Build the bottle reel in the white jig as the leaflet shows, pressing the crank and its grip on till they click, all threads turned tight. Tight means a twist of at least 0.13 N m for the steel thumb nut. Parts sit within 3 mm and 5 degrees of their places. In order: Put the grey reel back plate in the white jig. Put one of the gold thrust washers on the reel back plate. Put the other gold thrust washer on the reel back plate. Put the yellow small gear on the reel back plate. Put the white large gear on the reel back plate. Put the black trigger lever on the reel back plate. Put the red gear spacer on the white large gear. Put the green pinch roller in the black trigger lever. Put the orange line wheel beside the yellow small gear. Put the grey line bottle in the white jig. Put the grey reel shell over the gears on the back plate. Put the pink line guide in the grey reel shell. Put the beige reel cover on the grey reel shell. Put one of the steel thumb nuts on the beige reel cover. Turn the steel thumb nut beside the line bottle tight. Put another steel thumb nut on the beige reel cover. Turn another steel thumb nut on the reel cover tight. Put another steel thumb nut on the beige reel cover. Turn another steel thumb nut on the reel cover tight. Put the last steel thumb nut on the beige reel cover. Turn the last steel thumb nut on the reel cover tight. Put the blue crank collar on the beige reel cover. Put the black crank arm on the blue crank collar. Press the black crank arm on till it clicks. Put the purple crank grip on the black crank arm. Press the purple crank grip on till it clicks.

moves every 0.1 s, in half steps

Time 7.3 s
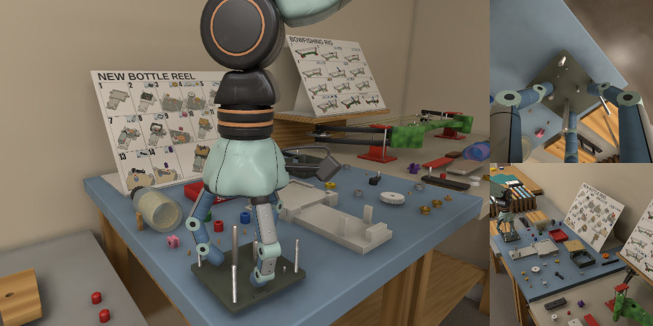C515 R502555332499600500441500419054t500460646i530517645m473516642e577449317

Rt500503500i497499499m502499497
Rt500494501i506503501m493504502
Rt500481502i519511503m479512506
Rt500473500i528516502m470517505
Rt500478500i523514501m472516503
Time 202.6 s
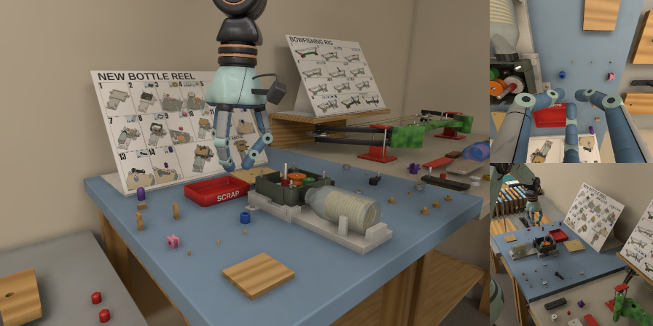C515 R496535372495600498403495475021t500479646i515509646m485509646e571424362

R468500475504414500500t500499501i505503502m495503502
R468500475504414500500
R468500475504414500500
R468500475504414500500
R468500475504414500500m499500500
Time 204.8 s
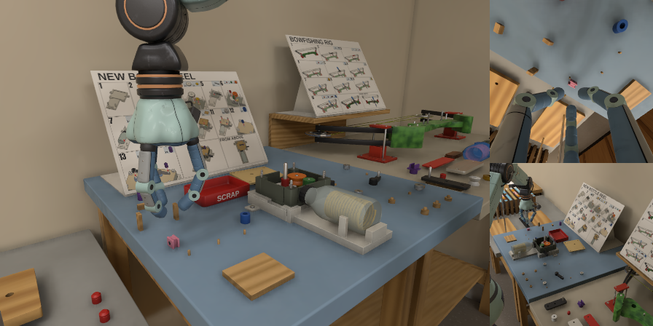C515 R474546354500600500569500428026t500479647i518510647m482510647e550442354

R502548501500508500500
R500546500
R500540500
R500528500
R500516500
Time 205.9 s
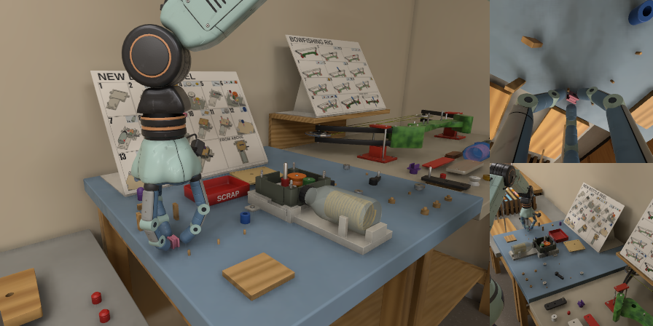C515 R474559355500600500566500425020t500482647i516509647m484509647e546447354

Rt500505500i496497500m505498500
Rt500505500i496497500m504498500
Rt500505500i495498500m504497500
Rt500502499i497499498m502498498
Rt500504497i493496496m507496496
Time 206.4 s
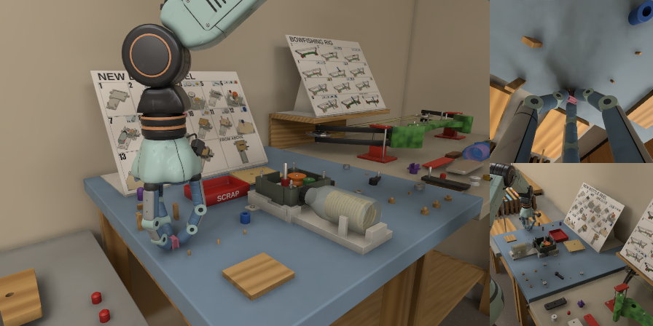C515 R474559355500600500566500425012t500487647i512507648m487507647e546447354

Rt500504497i493496495m508496495
hold
hold
R500472500m507497497
R502444501500504500500
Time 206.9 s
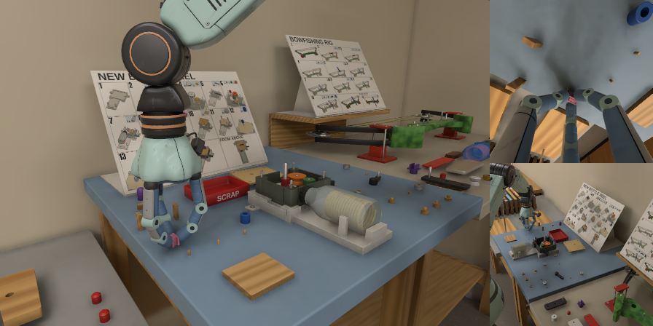C515 R474556355500600500566500425010t500487646i512506646m488506646e547446354

R507430507500518500500
R512432515498536499500
R520442524496560500500
R526458533494580499500
R530474535493586496500
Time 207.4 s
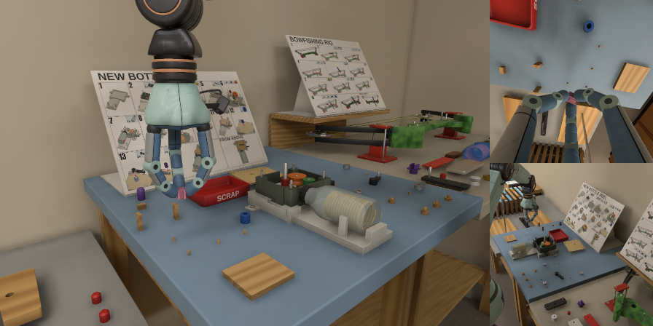C515 R478540360500600497527497404010t500487646i512506646m488507646e555437357

R528486534493586496500
R528494534494588494500
R527496536494588491500
R528500534494588491500
R528500534494588491500
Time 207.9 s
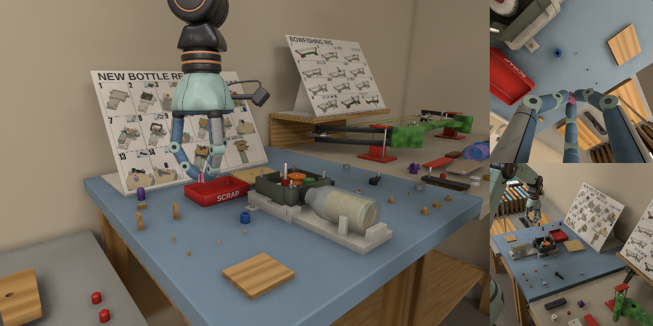C515 R485538368501600492453493412010t500487646i512506646m488507646e561433363

R530500535495588490500i493497497m508498497
R529500537495588490500
R529502537496590488500
R528500534496588488500
R530500535494588487500
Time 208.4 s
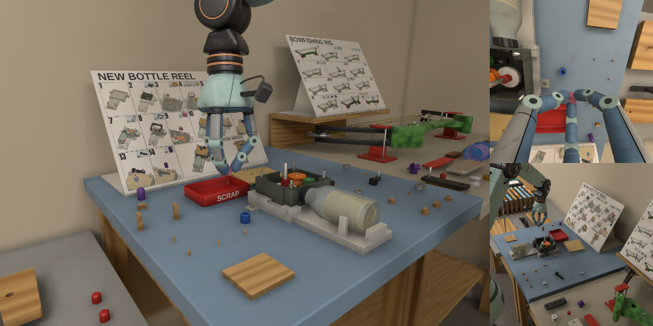C515 R494538378501599486401499486010t500487646i512506646m488507646e565430368

R530500535495588485500
R530500535496590483500
R528500534496586483500
R529500537496588483500
R529500537494588482500
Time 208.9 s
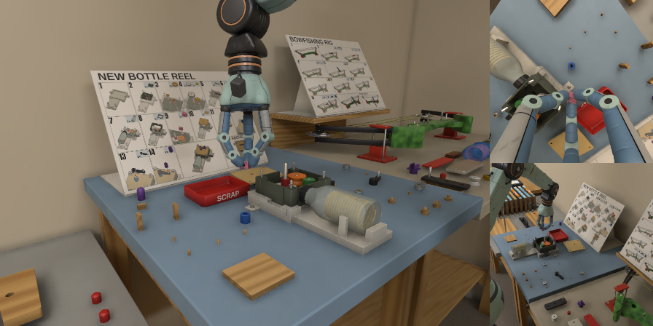C515 R502538388502598481424514564010t500487646i512506646m488507646e569429373

R528500534496588481500
R530502535497588479500
R530502535497586479500
R530500535495586478500
R528500534496586476500
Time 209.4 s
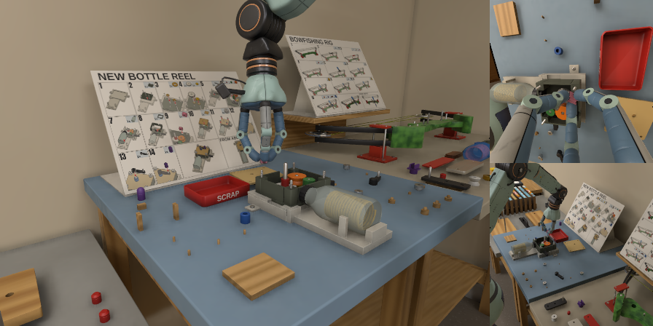C515 R511538398502597475500525597010t500487646i512506646m488507646e573429378

R528500534497586475500
R530502535497588475500
R528508534497584475500
R522522528498566480500
R514532518500546486500
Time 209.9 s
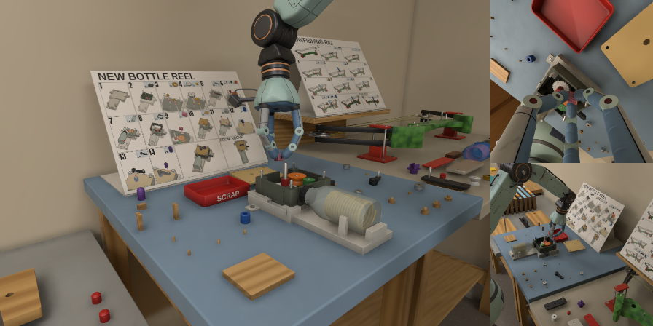C515 R518540406503595470571519567010t500487646i512506646m488507646e574431384

R508524510498524492500
R503508502499508497500
R500500500
hold
hold
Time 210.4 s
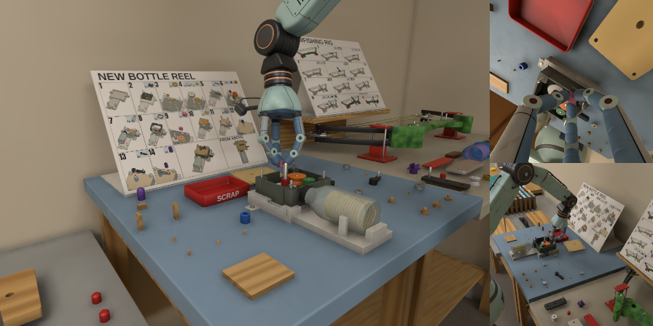C515 R519543408503595469579517559010t500488646i512506646m488507646e574432385

Rt500503499i492498497m508497496
hold
hold
R498504499
R497510498501500498500
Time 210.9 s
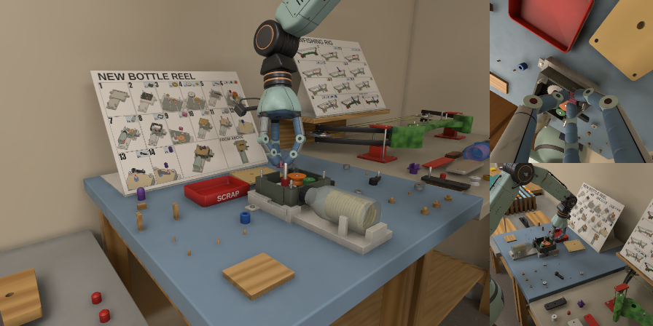C515 R519544407503595469579516559011t500487646i512507647m488507646e574432385

hold
R498504499
R501502498
R504502498
R504502498503502502500
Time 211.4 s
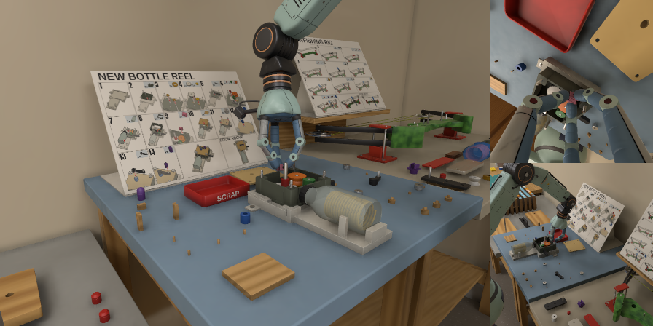C515 R519545407503595470579516559010t500487646i512507647m488507646e573433385

R503502499507502504500
R504500498507500507500
R506500499512500507500
R504502498519502507500
R501504494525502506500
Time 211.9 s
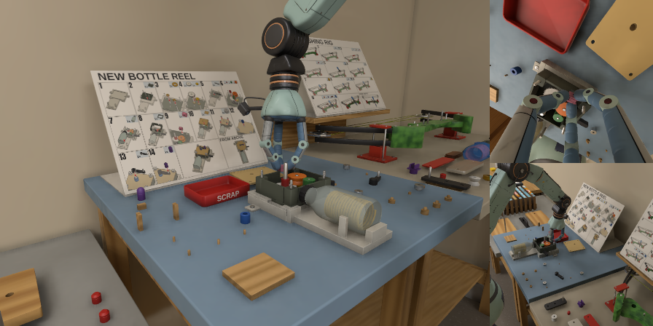C515 R520546407497598482579513560010t500487646i512507647m488507646e576428381

R500502493525502506500
R499502494521500504500
R498502496513500501500
R498502499506500499500
hold
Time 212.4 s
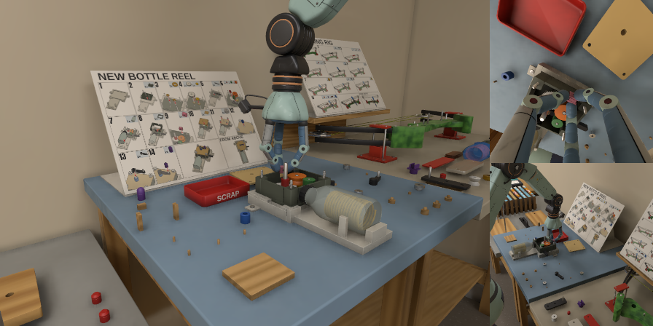C515 R519546406495600496579506561010t500488646i512507647m488507646e578425376

R500502500501500498500
hold
hold
Rt500502499i493498497m506498497
Rt500501500i498499499m502499499
Rt500499500i501501500m499501500
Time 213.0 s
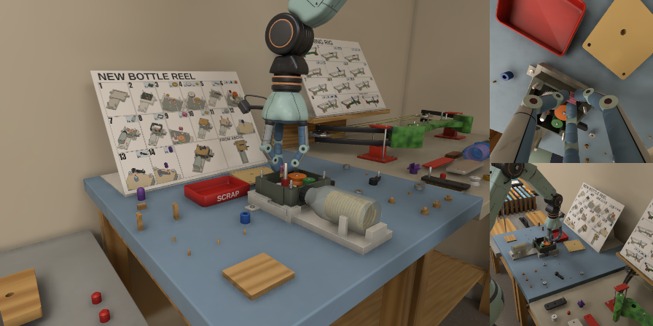C515 R519546406496600496579506561011t500488646i512507647m488507647e578425376

Rt500496500i503502500m497502500
hold
hold
hold
hold
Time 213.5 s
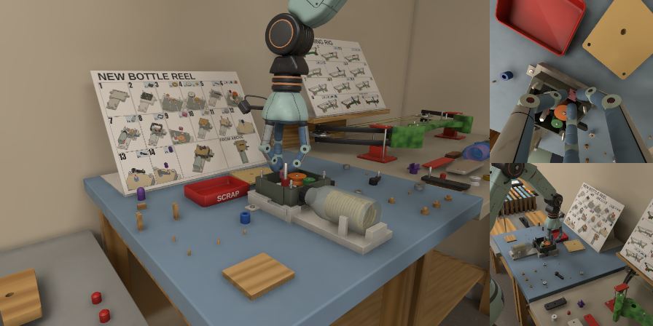C515 R520546406496600496579506561017t500485646i515509647m485509646e578425376

R500484500
R500470500t500498501
R507476504503500495500
R513490510508500491500
R509498508
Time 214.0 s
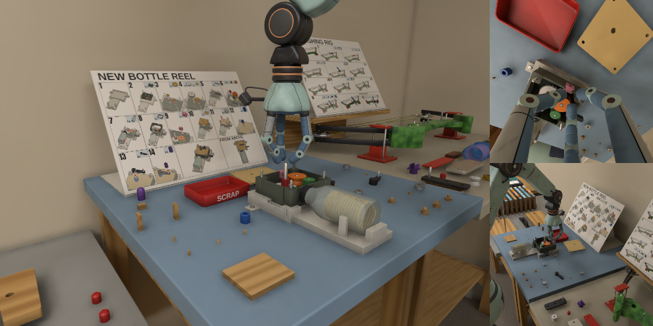C515 R521542407500600499579501561019t500483646i515509647m485509646e580423375

R503500502502500497500
R502500501
hold
Rt500505500i495498500m504497500
hold
Rt500505500i495497500m504497500
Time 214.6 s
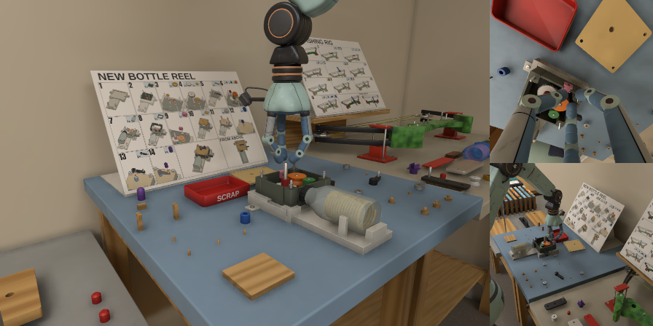C515 R522542408501600500579500561012t500486647i512508647m487507647e580423375

Rt500505500i495497500m504497500
Rt500505500i495497500m504498500
Rt500505500i495497500m505498500
Rt500505500i495497500m505497500
Rt500504500m505497500
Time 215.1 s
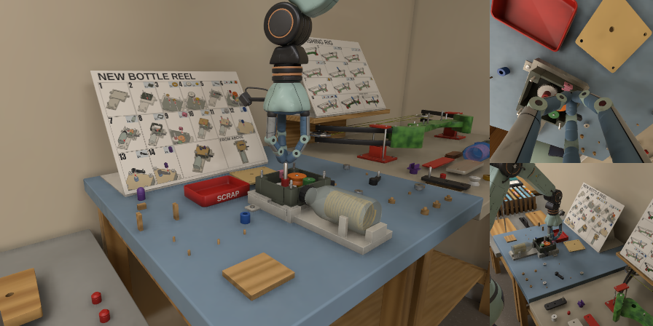C515 R522542408501600500579500561001t500492647i507504648m492505647e580423375

Rt500504498i495496497m505497497
Rt500506497i492495495m507496496
Ri493495496m506496496
Ri493496496m506496497
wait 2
R500506500
R500512500
R500514500
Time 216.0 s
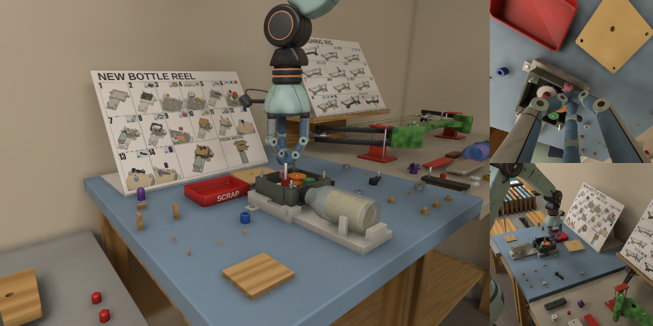C515 R522543408501600500579500561000t500493647i506504648m493504648e579424375

R500514500
R500514500
R500512500t500505497
R500506500i494496496
Rt500504498
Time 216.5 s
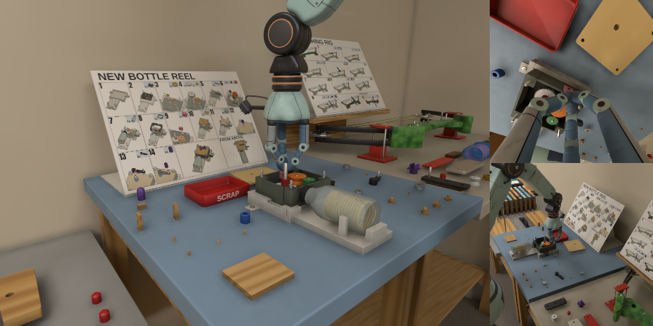C515 R522546408501600500579500561000t500493647i506504648m493504648e578425376

Rm506497497
Rt500504498i494497497
hold
R500498500t500500499i498499498m502499498
R498492499t500492500i506504499m495503499
R497488498t500487499i511506499m490505499
R495488497t500488500i510506500m491505500
R493492496t500493500
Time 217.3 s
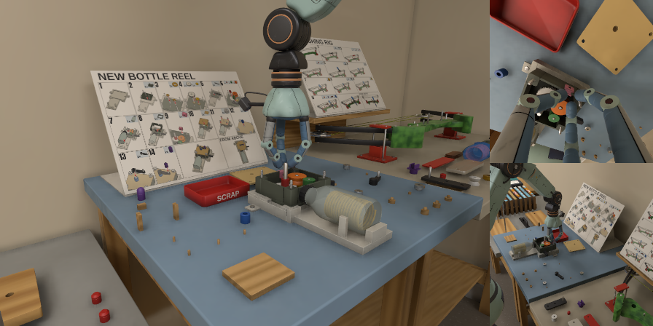C515 R521544407501600500579500561013t500484646i512508646m488507646e578424375

R493496493
R496498495
Rt500501500
hold
Ri499499500
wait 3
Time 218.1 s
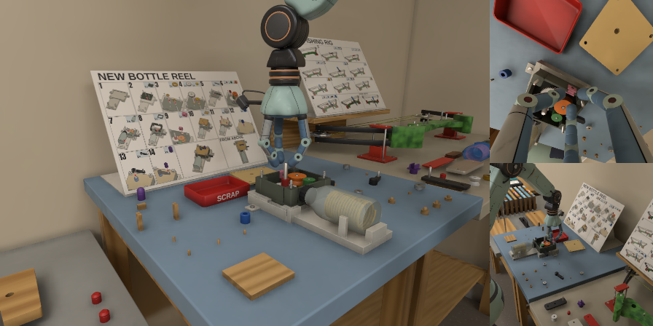C515 R520543406501600500579500561022t500481646i516510647m484509647e578424375

hold
R498474503500488500500t500488500i510506499m490506499
R495450508500472500500t500477500i521512499m479512499
R492458516500448500500t500467500i530517500m470517500
R490480524500424500500t500463500i534519500m466519500
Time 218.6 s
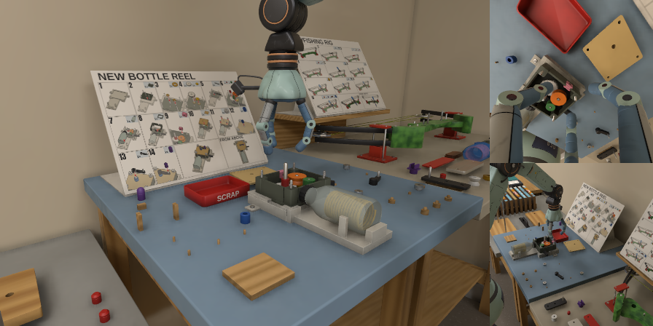C515 R519535409500600500558500582074t500454647i538522647m462522647e581422374

R486496529500412500500t500465500i534519500m467519500
R486502529500410500500t500477500
R487506528500412500500t500487499
R487506528500410500500
R486506529502410501500
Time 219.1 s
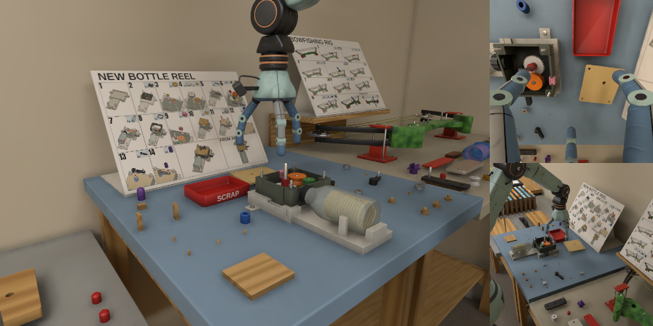C515 R515536417500600499476501597137t500424647i566538647m434538647e577426378

R486508529502410501500m499501500
R486506529500410500500
R487506528501410498500
R487506528502410501500
R487506528502410501500
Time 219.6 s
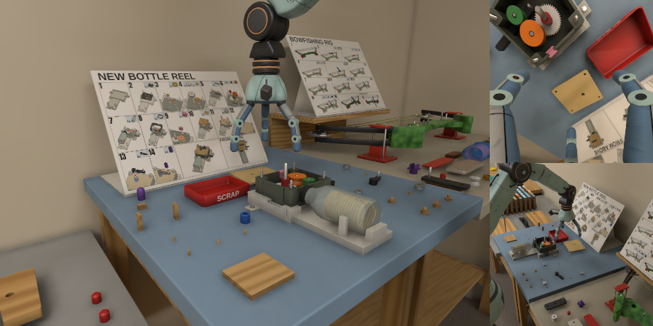C515 R511538425500600500411500545138t500423646i567538647m433539647e574430382

R486506529502408501500
R485508528500410500500
R485510528501410498500
R487514528503412499500
R491526522502428501500
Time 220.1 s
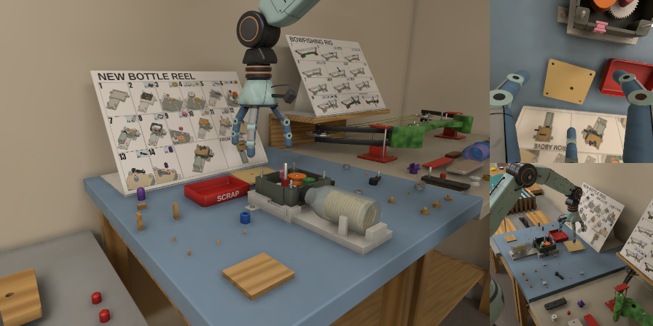C515 R508541432500600500407500464138t500423646i567538647m433539647e570436387

R493534515500448500500
R495524508500472500500
R498508503502492501500
hold
R501500498500500500500
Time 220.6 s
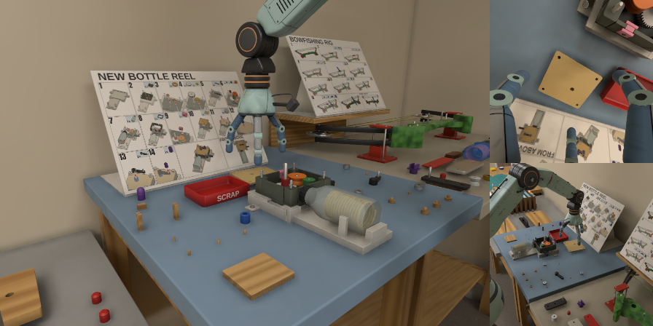C515 R507545434500600500415500448138t500423646i567538647m433539647e568439389

hold
hold
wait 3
R499520502
R498540503
R498550503500502500500
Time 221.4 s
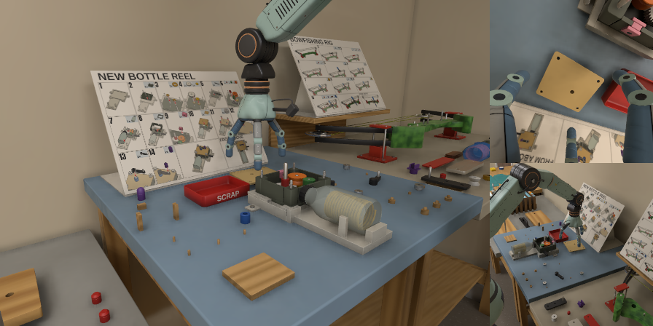C515 R507550434500600500415500448138t500423646i567538647m433539647e567441390

R499548502
R500542500
R500528500
R500516500
hold
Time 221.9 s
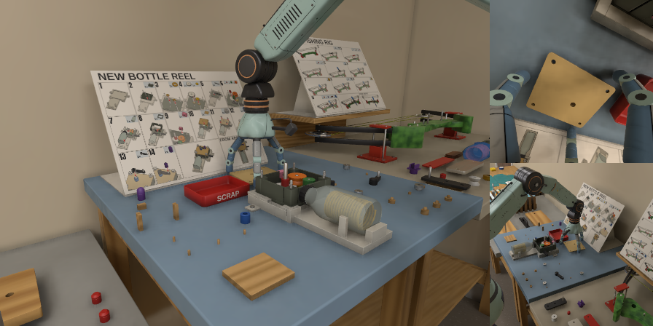C515 R507559434500600500414500449138t500423646i567538647m433539647e564446392

R500500500
hold
Rt500506500i496498500m504498500
hold
Rm504498500
Rt500502500i497498500m503498500
Ri497498499m503498499
Rt500502500i497498499m503498499
Rt500503500i497498500m504498500
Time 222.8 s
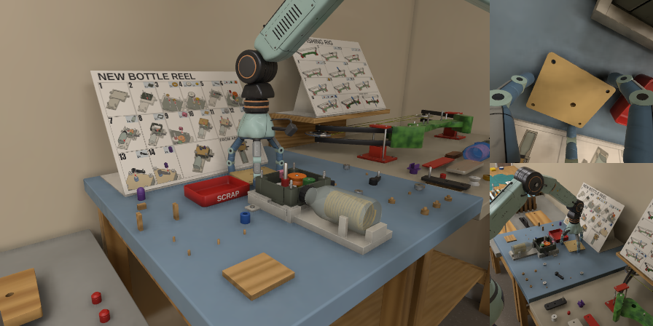C515 R507559434500600500414500449123t500430647i560535647m440535647e564446392

Rt500503500i495497500m505497500
Rt500503500m505497500
Rt500503500i496498500m505497500
Rt500499500i499500500m502499500
Rt500503501i493497501m506497501
Rt500506501i489494501m510494501
hold
Ri490495501m510495501
hold
Rm511496501
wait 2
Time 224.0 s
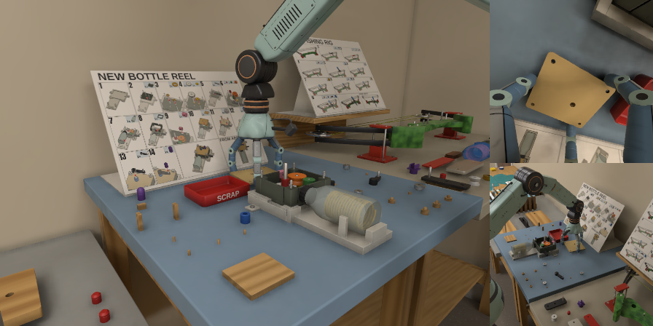C515 R507559434500600500414500449113t500434647i556531647m444531646e564446392

R500474500
R500446500
R500432500
R502430497
R505428489
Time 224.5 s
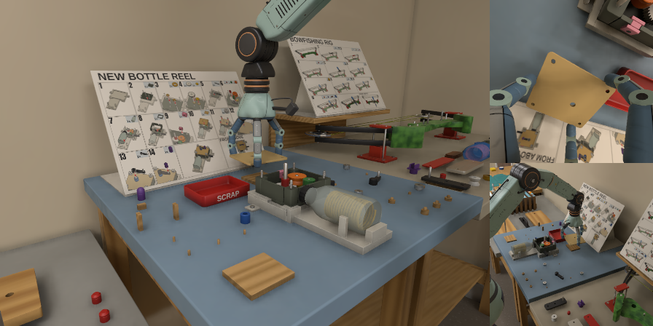C515 R507546434500600500414500449113t500434647i556531647m445531646e568439389

R510430476500498500500
R520442453500494500500
R530458429498492499500
R538476406498492499500
R545492391499492497500i489497501
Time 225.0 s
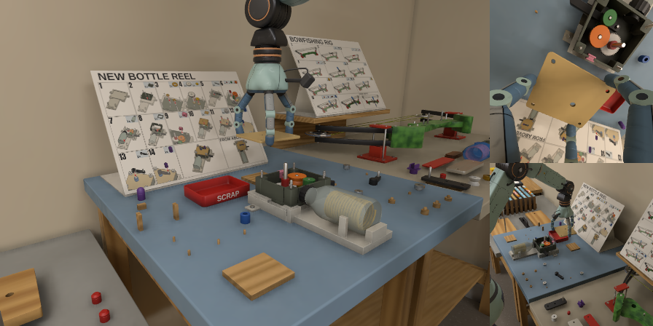C515 R513532419499600500417500444113t500434647i556531647m445531646e577426378

R545500387501490498500
R543504390498490499500
R534520420498492499500
R519536455
R507528481498498499500
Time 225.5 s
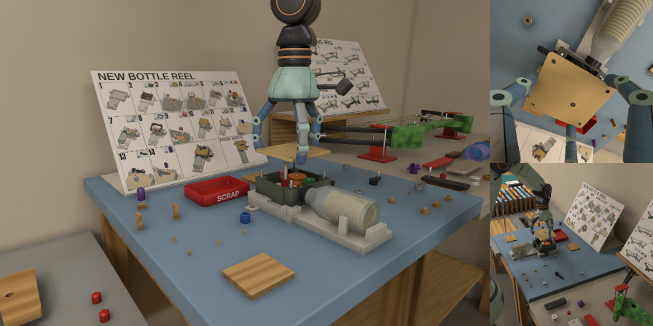C515 R523536395500600501421501438113t500434647i556532647m444531646e585418368

hold
hold
hold
R498500499
hold
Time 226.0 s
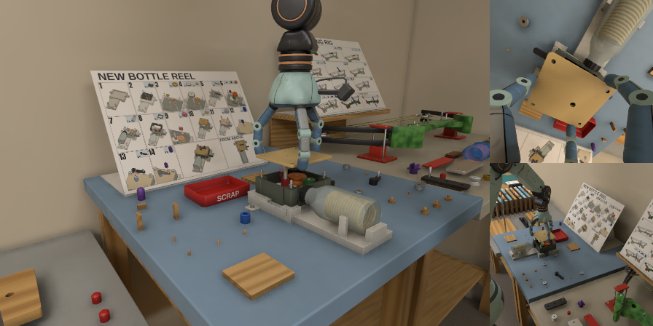C515 R523537394500600500421500438113t500434647i556532647m444531646e584418368

R500500500
hold
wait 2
R500506500
R502512501
R502516501
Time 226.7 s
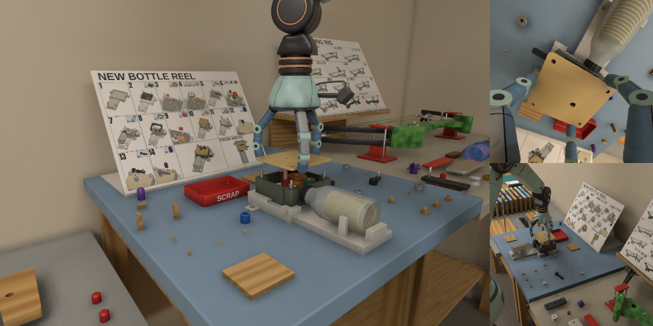C515 R523539394500600500421500438113t500434647i556532647m444531646e584419368

R500516500
R500510500
hold
hold
R500512500
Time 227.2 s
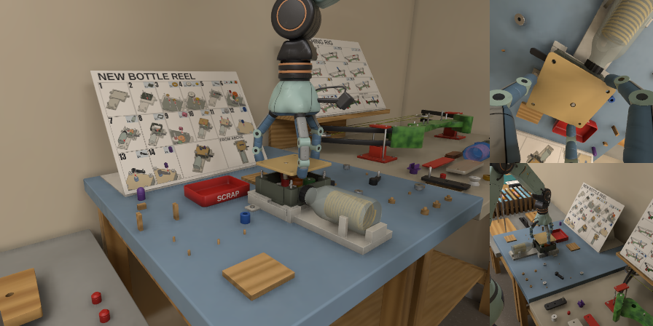C515 R523541394500600500421500438113t500434647i556532647m444532646e583419369

R500524500
R500528500
R500526500m511497501
R500516500
R500504500
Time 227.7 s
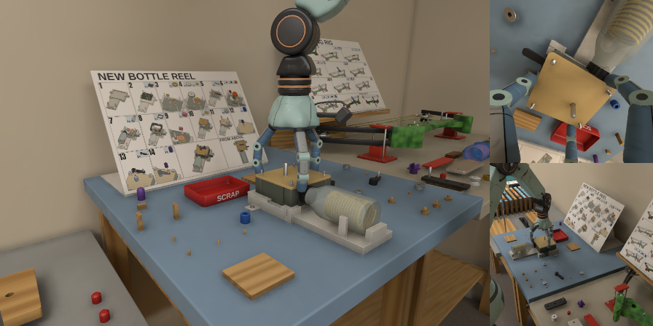C515 R523547394500600500421500438113t500434647i556532647m445532646e579422370

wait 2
Rt500503501i492497501m509497501
Rt500501500i497499500m503499500
Rt500499500i501501500m499501500
Rt500497500i503502500m497502500
Rt500495500i504503500m496503500
Rt500494500i505503500m494504500
Rt500497500m496502500
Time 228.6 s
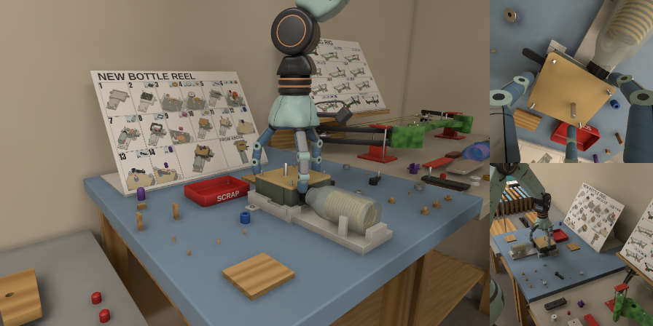C515 R523547394500600500421500438126t500428647i561535647m439536646e579422370

hold
hold
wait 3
R500476500t500513500i489494500m511494500
R500450500
R506438501500496500500i490494500m510494500
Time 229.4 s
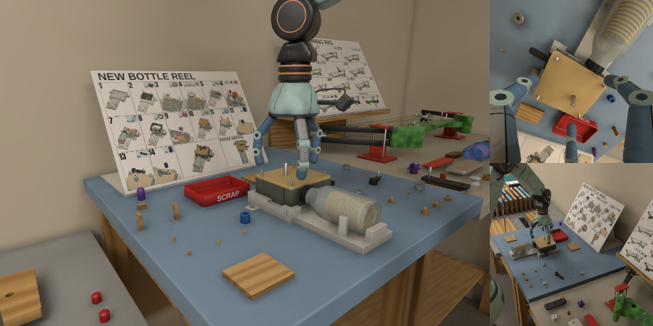C515 R523540394500600500422500438107t500439647i553531647m447531647e582419369

R517444503501490498500t500504499i490494500m510494500
R546468513501470498500t500503499i489494500m511494500
R578494523498446499500t500504500i489494500m510494500
R598514528498434499500t500506500i490494500m510494500
R606524531500428500500t500509500i490494500m510494500
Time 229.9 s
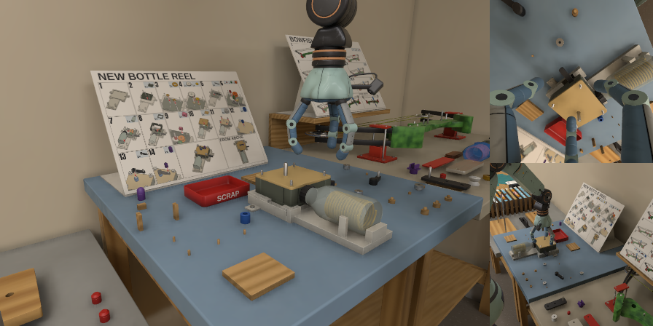C515 R542536399500600500455500411081t500446647i539523647m461523647e595414366

R604526530500428500500t500509500i490494500m510494500
R596528527501434498500t500510500i490494500m510494500
R568538519501454498500t500512500i490494500m510494500
R536542511501476498500t500512500i489494500m511494500
R514528504501488498500t500512500i491495500m509495500
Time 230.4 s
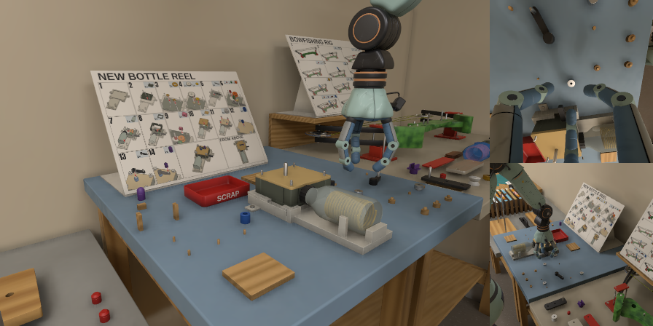C515 R561545404500600499497499400046t500463647i525514647m475514647e600413368

Rt500512500i495497500m505497500
Rt500512500i497498500m503498500
Rt500505498i492496497m508496497
Rt500516493i476486487m524486487
Rt500506498i492495497m508495497
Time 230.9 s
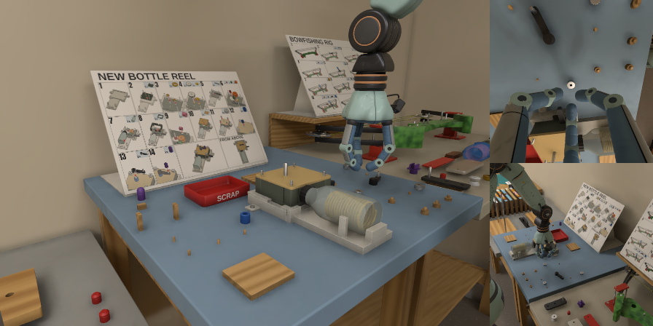C515 R561545404500600500498500400009t500481643i508505641m492505641e599413369

Rt500516494i485491491m515491491
Rt500494504i513508506m487508506
Rt500493504i513508506m487508506
hold
hold
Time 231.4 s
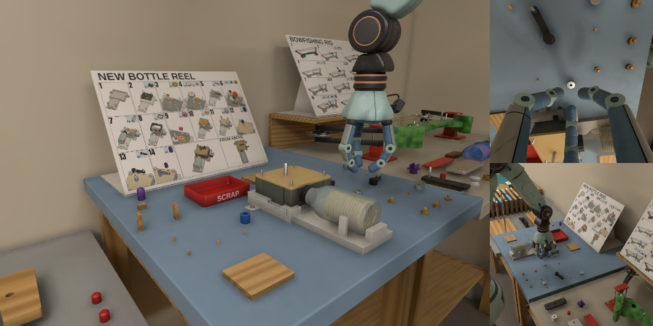C515 R561545404500600500498500400026t500478646i518510646m482510646e599413369

hold
R498520499
R497540501
R497548501
R498548499
